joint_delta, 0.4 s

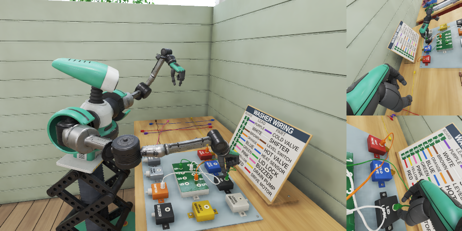R joints 96 24 -80 49 102 -60 -48, 711 -114 77, 16 -5 -99, 43 90 2, 9, tips 15 30 124, 15 64 125, 7 44 74, -10 40 66, -21 39 59. L joints 108 74 -43 92 103 -108 -6, 422 386 379, 0 0 -100, -85 52 0, 15, tips 15 -26 124, 16 -68 126, 6 -44 74, -10 -40 66, -21 -39 60. Torso joints 205. Base. Camera 593 -904 594, -14 94 -32, 99 15 0

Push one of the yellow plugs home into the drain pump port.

R513478495468495479490502t500499500i500501500m500500500r500500500l501500500 L499501500501501501500501t500500500i500500500m500500500r500500500l500500500 B500500500
